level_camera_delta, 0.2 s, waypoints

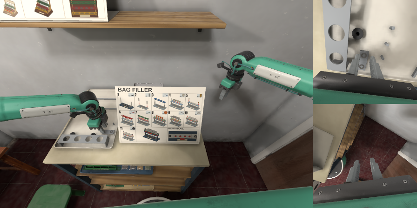R 370 469 512, 0 100 1, 80 0 60, 27. L -290 587 379, 0 100 0, 2 0 100, 26. Base. Camera 627, 0 72 69, 100 0 0

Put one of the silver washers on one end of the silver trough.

R500500500 L500503497500500500500 B500500500
